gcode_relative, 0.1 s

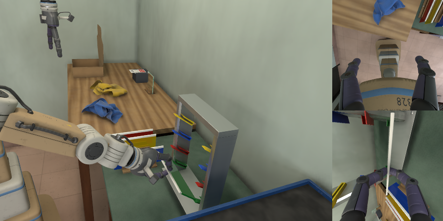R 511 -593 87, 80 -3 -60, -59 16 -79, 0, tips 0 -6 145, 0 9 146. L 347 0 354, 0 0 -100, 0 -100 0, 126, tips 0 75 146, 0 -74 147. Base. Camera 142 -1013 574, 56 70 -44, 80 -60 8

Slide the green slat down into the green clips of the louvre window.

T1 G91 G1 X4.2 Y-1.2 Z-3.4
